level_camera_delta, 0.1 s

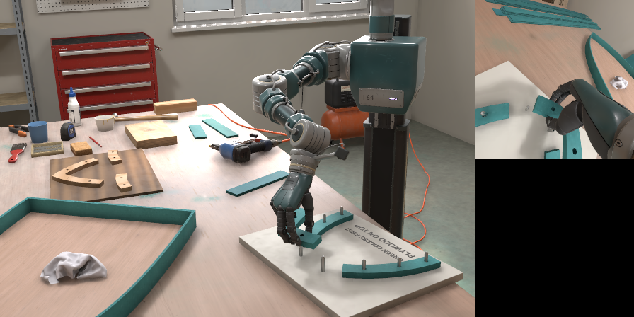R 122 590 1177, 19 98 -5, -72 10 -68, 30, tips 14 24 124, 24 69 125, 7 70 125, -10 42 56, -22 41 51. Base. Camera 684, -1 32 95, 100 4 0

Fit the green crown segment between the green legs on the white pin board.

R514499491495483503485t504525492i499487497m499488496r500502499l501500500 B500500500
